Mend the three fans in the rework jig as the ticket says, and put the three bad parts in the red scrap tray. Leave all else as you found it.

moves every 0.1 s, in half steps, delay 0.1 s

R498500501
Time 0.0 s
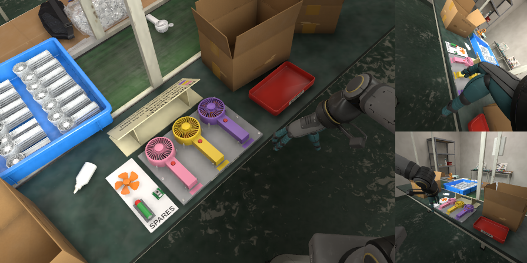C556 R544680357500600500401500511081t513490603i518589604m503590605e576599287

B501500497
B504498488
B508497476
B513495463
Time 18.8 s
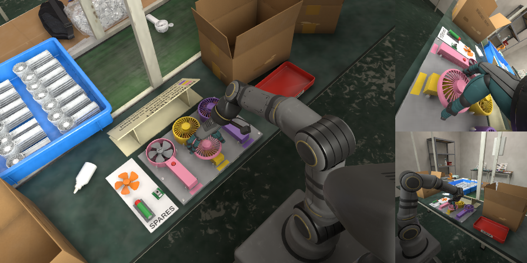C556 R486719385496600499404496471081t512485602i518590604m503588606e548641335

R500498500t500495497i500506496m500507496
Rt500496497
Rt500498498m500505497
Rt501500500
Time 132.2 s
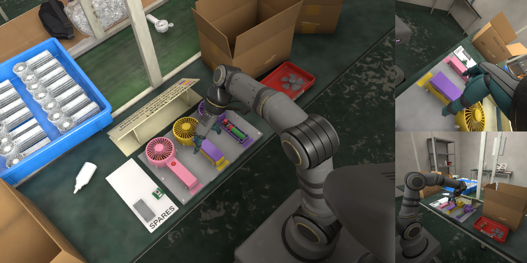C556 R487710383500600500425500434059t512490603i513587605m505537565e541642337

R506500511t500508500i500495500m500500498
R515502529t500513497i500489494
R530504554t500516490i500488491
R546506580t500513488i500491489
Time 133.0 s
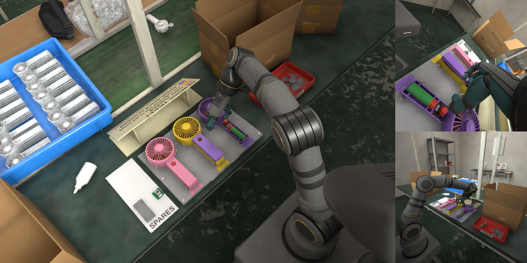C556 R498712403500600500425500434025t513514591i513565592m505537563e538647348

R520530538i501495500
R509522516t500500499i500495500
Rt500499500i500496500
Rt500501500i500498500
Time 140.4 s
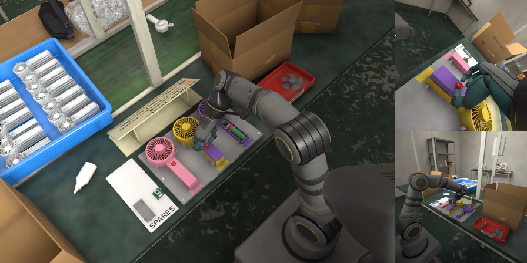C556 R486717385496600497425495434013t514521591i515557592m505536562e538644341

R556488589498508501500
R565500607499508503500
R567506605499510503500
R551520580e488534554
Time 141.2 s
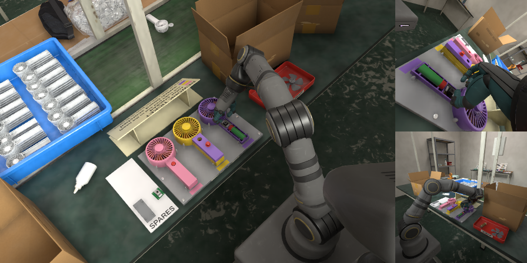C556 R501719409494600495421493439013t514522591i515557592m505536562e536652356

hold
hold
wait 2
R500514500500502500500
R500528500
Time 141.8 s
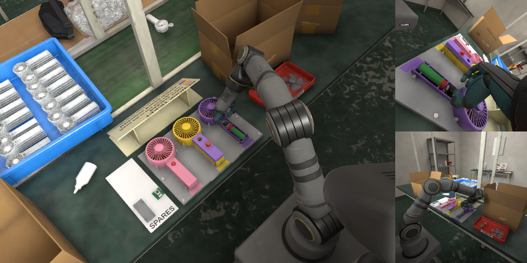C556 R501719409494600496421493439013t514522591i515557592m505536562e536652356

R500536500
R500532500
R500520500
hold
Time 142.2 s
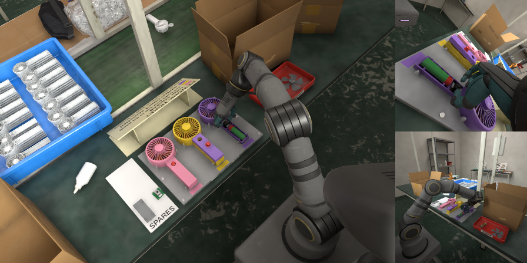C556 R501725409494600496421493440013t514522591i515557592m505536562e535653357

hold
Rt501503500i500497500
Rt501505500i501495500
hold
Ri500495500
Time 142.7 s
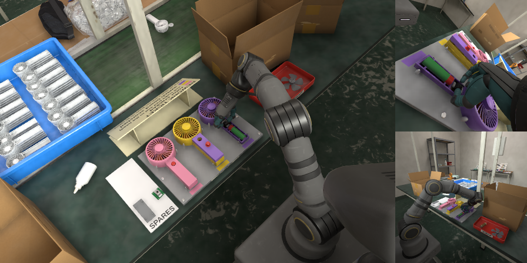C556 R501725409494600496421493440008t515525590i515554592m505536562e535654357

Rt500499500i500495500
Rt499497500i500495500
Ri501495500
Ri501495500
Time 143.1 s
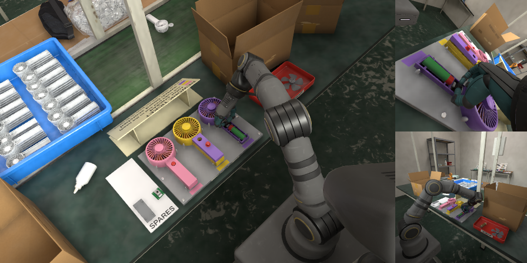C556 R501725409494600496421493440006t514524590i515548592m505536562e535654357

Ri501495499
Rt500503499i500498498
Rt501507497i501496496m500500498
Rt501510496i501493495m500500497
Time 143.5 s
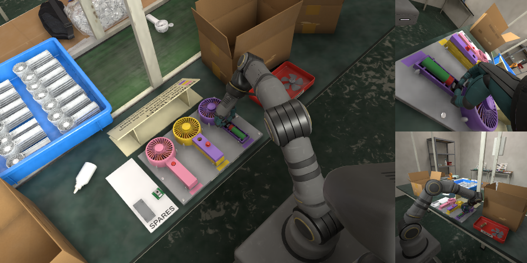C556 R501725409494600496421493440005t514524590i516546591m505536562e535654357

hold
Rt501508497i502490495m500500497
Rm500500497
hold
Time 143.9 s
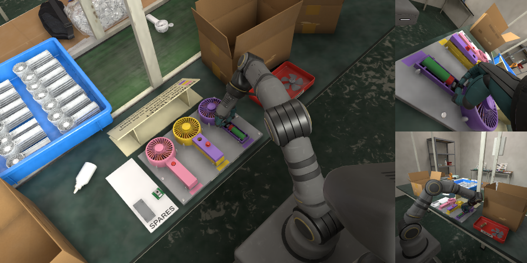C556 R501725409494600496421493440003t514526590i515547592m505536559e535654357

hold
R500482500m500500497
R503462501500502500500
R513434508
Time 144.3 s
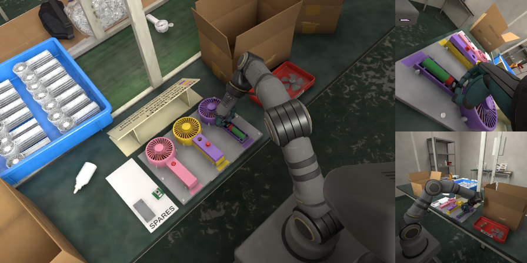C556 R501724409494600496421493440003t514526591i516546592m505536556e535653357

R528422521500504500500
R558438543500508500500m500501498
R585466563500514500500
R606492578500516500500
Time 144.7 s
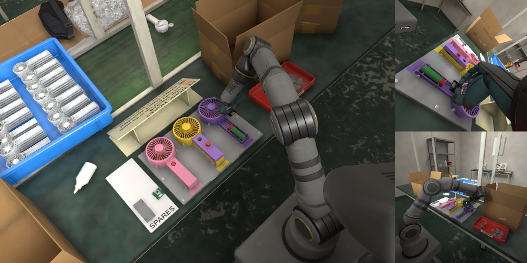C556 R507712414494600496419493442003t515526591i516546592m506537553e538652356

R614500581500518500500
R614502581500518500500
R614502581500518500500
R612500582500518500500
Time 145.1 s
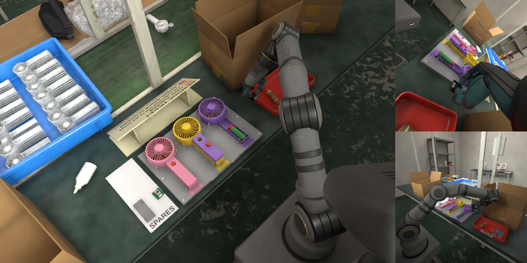C556 R527712428494600497413493452004t515526591i516546592m506537553e544658366

R609504579500516500500
R598520570500514500500
R579542559500512500500
R549566537
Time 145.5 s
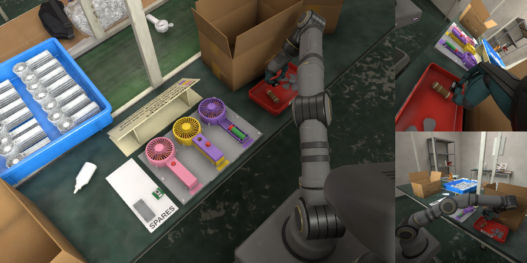C556 R546714441494600497409493460004t515526591i516546592m506537553e556672378

R522580516
R503572503502502499500
R500556500
R498528501
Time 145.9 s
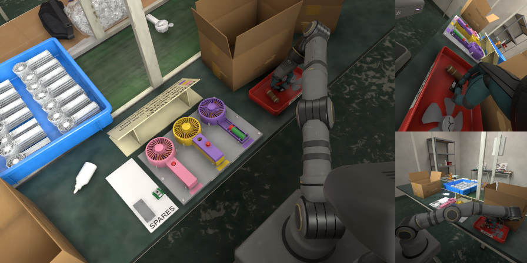C556 R550726444493600497408493463004t515526591i516546592m506537553e560682382

R500512500
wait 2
Rt500504498i501495497
Rt500499500i500499500
Ri500501500
Rt500498500i500502500
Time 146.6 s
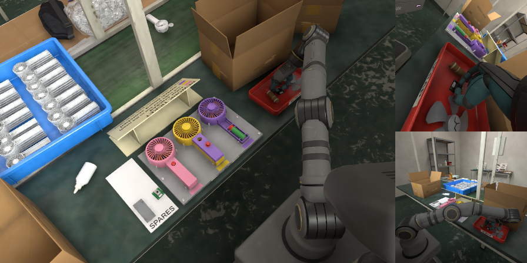C556 R550729444494600498407493463004t515525591i516546592m506537553e560681382

Rt500498500i500503500
Rt500497500i500503500
Rt499492500i498512499m500499504
Rt499495500m500499506
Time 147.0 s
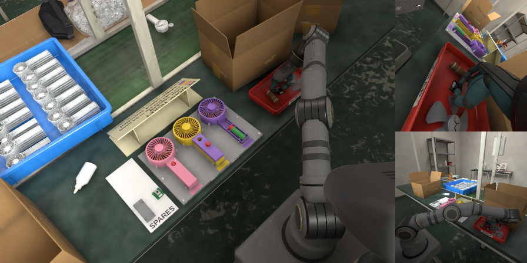C556 R550729444494600498407493463008t515523591i515549592m506537553e560681382

Rt500498500i499508499m500499507
Rt500502500i500502500m500500505
Rm500500504
hold
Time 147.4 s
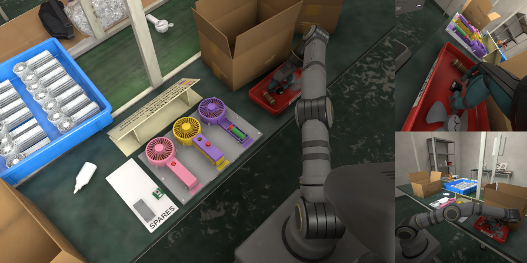C556 R550729444494600498407493463017t514519591i514559591m506536560e560681382

hold
hold
R500476500t500501500
R497448499t500504498i500495498
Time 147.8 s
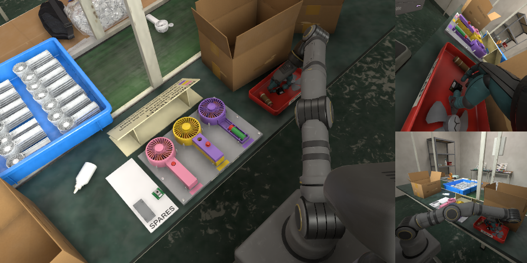C556 R550729444494600498407493463015t514520591i514559592m506536562e560681382

R492420494t500501500i500498500
R481412485t500505498i501494498e488470487
R456432466500498500500t500499501i500501501
R430460445500494500500
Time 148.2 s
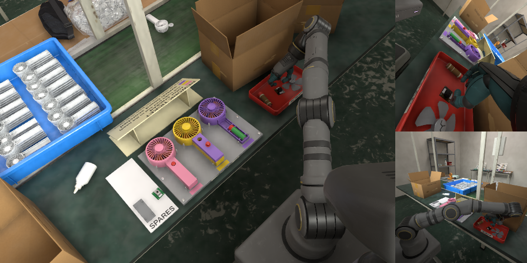C556 R549718443494600498407493463011t514522590i514556591m506536562e560678381

R408486426498492501500t500498501
R398496417498490501500
R395500414500492500500
R394500412500492500500
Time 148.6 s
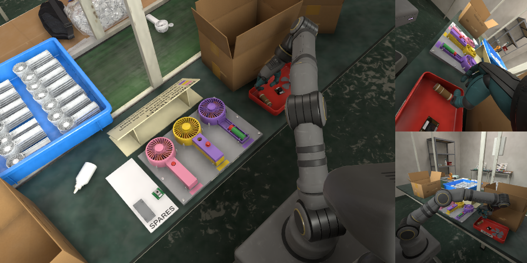C556 R535713432493600497409493459012t514522591i514557592m506536562e548662370

R395498414499492498500
R395498414497492499500e470456432
R393498414498492501500e475462434
R393500414498492501500
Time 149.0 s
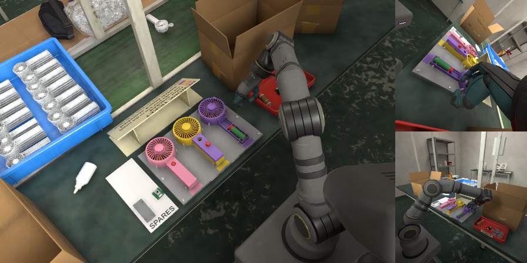C556 R516713417494600498411494455012t514522591i514557592m506536562e542651357

R393500414500492500500
R396500416500492500500
R395498414500492500500
R396498416498492501500
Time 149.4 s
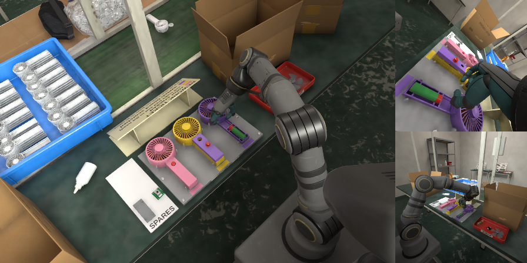C556 R497713402495600497413494451013t514522591i514557592m506536562e539646346

R394498416498492501500
R394498416499492503500
R393500414501492502500
R395500414501492502500
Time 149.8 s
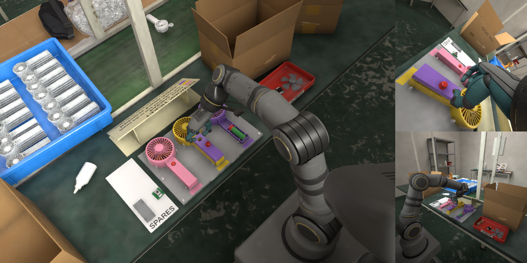C556 R479713387495600496416494447013t514522591i514557592m506536562e538644340

R396498416500492500500
R396498416500492500500
R396500416498492501500
R398502417499492503500
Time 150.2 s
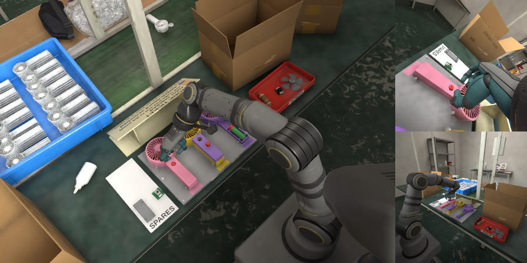C556 R460713372495600496418494442013t514522591i514557592m506536562e533645338

R416510432499494503500
R441520452501496502500e466514492
R467522477
R486514490
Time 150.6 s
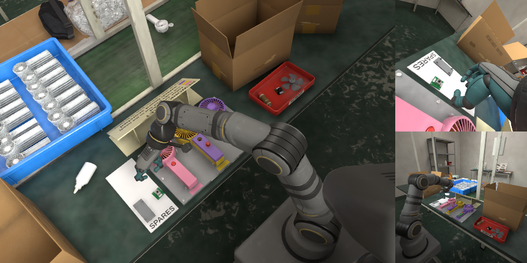C556 R444715359495600496421493439013t514522591i514557592m506536562e527647337

R497504499
hold
hold
hold
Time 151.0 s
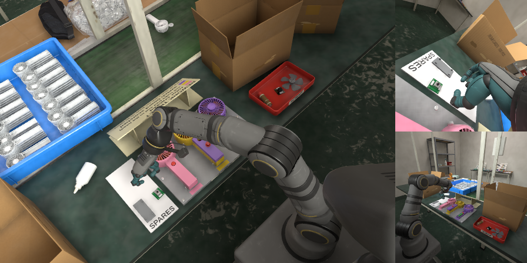C556 R442717358495600496421493439013t514522591i514557592m506536562e525648336

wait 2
R511514488500496500500
R521528474500492500500
R526546464500488500500
R525554467500488500500
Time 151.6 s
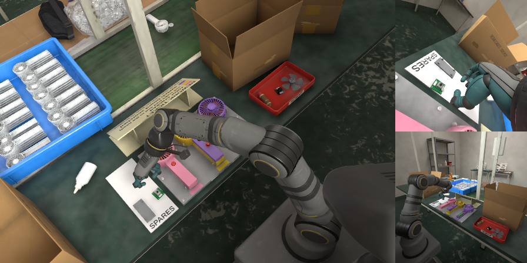C556 R444719356495600496422493437013t514522591i514557592m506536562e526647336

R516554478
R510542491
R503524497
hold
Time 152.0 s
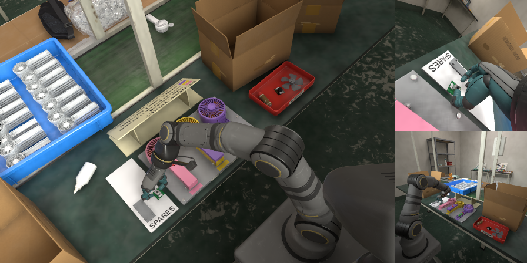C556 R447728351495600496426493433013t514522591i514557592m506536562e526647336

hold
hold
Rt500505500i500495500
hold
Rt501505500i501495500
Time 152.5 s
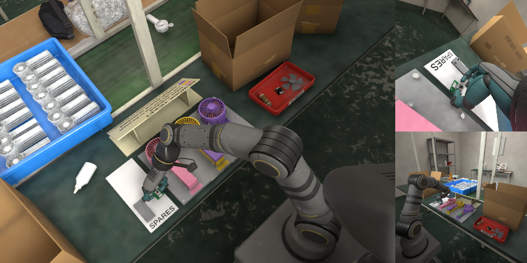C556 R447729351495600496426493433012t514522591i514556592m506536562e525648336

Ri501495500
Ri501495500
Rt500501500i500495500
R501500502t500498500i500499500
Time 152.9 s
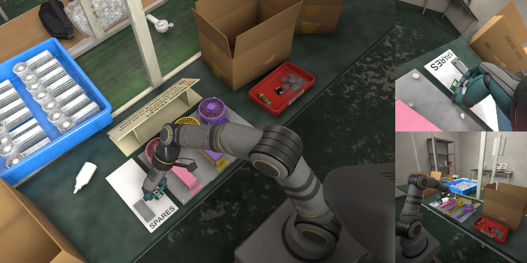C556 R447729351495600496426493433004t515527591i515550592m506536562e525648336

Rt500502498i500497498m500500499
Rt500506497i501494496m500500498
Rt501509496i502493495m500500497
Rt501507497m500500497
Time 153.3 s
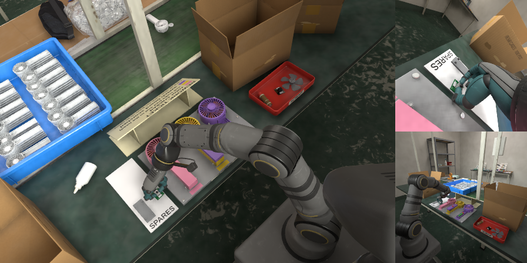C556 R447729351495600496426493433003t515527590i515548591m506536561e525648336

Rt501509496i501491496m500500497
Ri501491496m500500497
hold
Rm500500497
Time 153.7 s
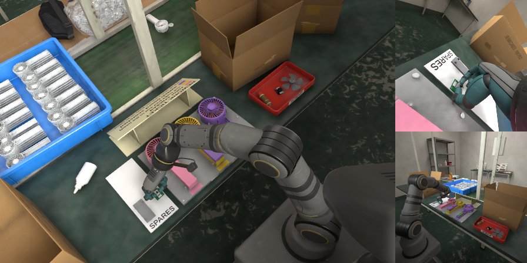C556 R447729351495600496426493433003t515527590i516548591m506536557e525648336

hold
R500490500
R500474500m500501498
R501446502
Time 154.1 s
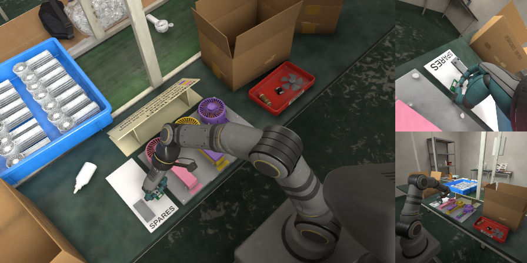C556 R447728351495600496426493433002t515527590i517548592m506536554e525648336

R501420504
R517414520
R544430547500502500500
R570458576
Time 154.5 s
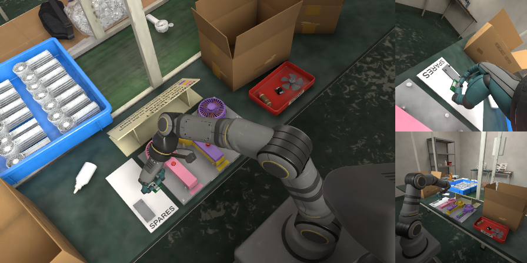C556 R448716353495600496426493433003t515527590i517548592m506537553e529645334

R586482592498504501500
R590494599497504499500
R593500601499504498500
R593500601499504498500
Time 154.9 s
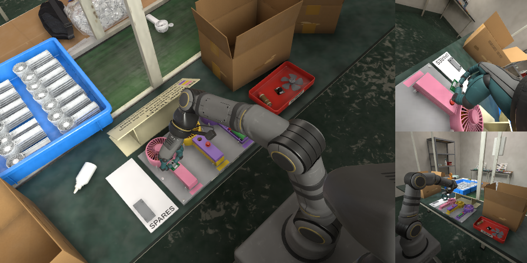C556 R463712368494600495424493435003t515527590i517548592m506537553e535644336

R593500601500504500500
R593500603500504500500
R593500601500504500500
R593500601501504497500e494518542
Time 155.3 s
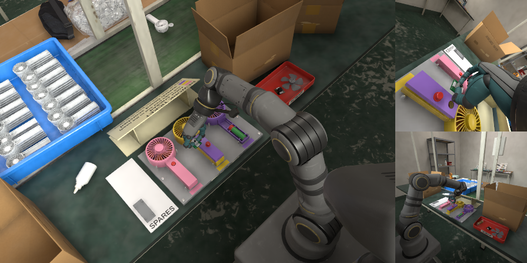C556 R479712386494600495423493437003t515527590i517548592m506537553e537644341

R591500601499504498500
R586510594502504499500
R577526585500504500500
R557542562
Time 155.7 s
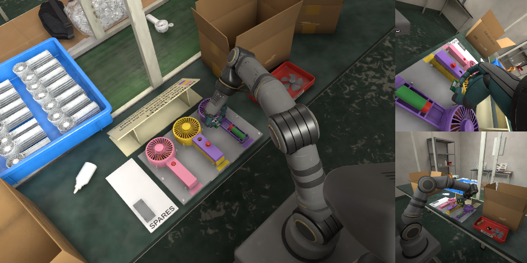C556 R495713403494600496421493439003t515527590i517548592m506537553e536648349

R532554536
R511546513
R501528502
hold
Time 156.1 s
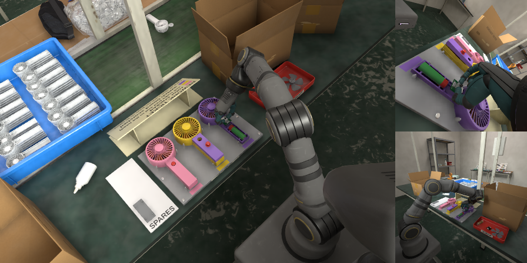C556 R501721409494600495421493440003t515527590i517548592m506537553e536653356

R500502500
Rt502509496
hold
hold
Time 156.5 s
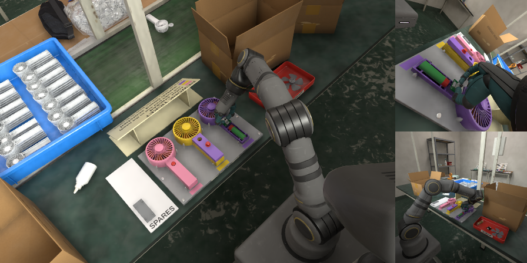C556 R501722409494600496421493440003t515527590i517548592m506537553e536653357

hold
R501508502
R501518504
R501522504
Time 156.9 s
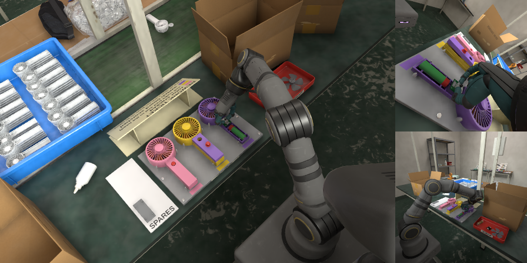C556 R501722409494600496421493440003t515527590i517547592m506537553e536653357

R501518502
R499510498
R501506496
R500504494
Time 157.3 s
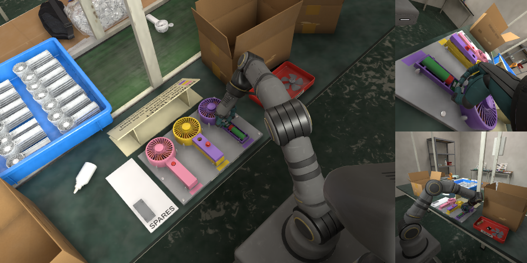C556 R501725409494600496421493440003t516527590i517547592m506537553e535654358

R499504492
R498504494
hold
R499502498
R498502501
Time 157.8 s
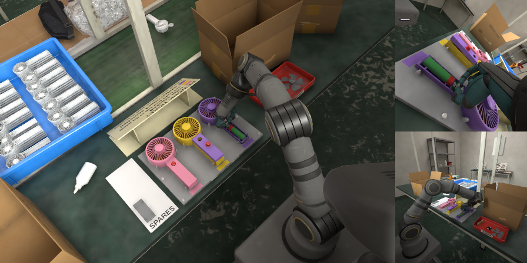C556 R501725409494600496421493440003t515526590i517547592m506537553e536653357

R499502503
hold
hold
hold
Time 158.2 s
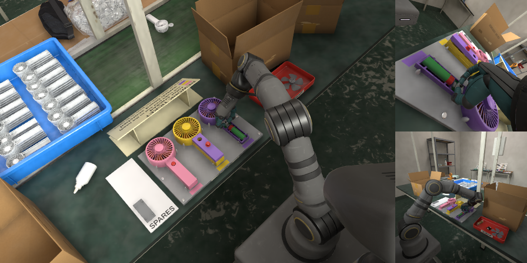C556 R501726409495600496421493440003t516526590i517547592m506537553e535654357

Rt501505499i500496498
R500500500t500499500i500499500
Ri500501500
Rt500498500i500502500
Rt500497500i500503500
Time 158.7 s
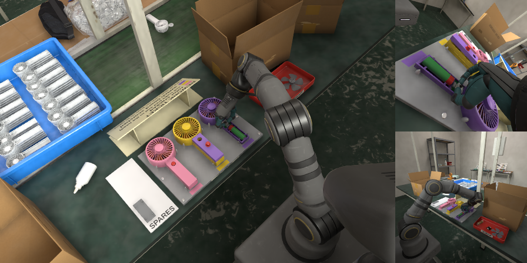C556 R501725409495600496421493440005t515525590i517548592m506537553e535654357

Rt500497500i500503500
Rt499493502i499508500m500499503
Rt499493501m500500505
Rt498493501i498505500m500500505
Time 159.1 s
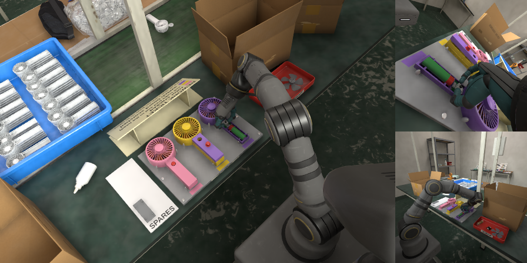C556 R501725409495600496421493440010t515522590i516553592m506537554e535653357

Rm500500505
Rm500500505
hold
Rt499497502
